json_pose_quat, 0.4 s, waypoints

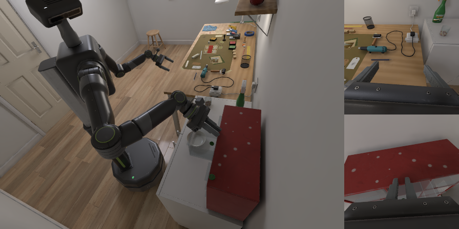R 469 -640 1116, 50 -64 -58, -79 -61 0, 16. L 621 250 950, 67 -53 -52, -67 -73 -11, 110. Camera 212 -964 1665, 18 67 -72, 90 -41 -15
{"right": {"position": [0.469, -0.640, 1.116], "rotation": [0.203, 0.799, -0.391, 0.410], "gripper": 0.016}, "left": {"position": [0.621, 0.250, 0.950], "rotation": [0.132, 0.801, -0.340, 0.474], "gripper": 0.110}}

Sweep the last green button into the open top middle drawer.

{"right": {"position": [0.468, -0.643, 1.120], "rotation": [0.206, 0.796, -0.398, 0.407]}, "left": {"rotation": [0.133, 0.801, -0.340, 0.475]}}
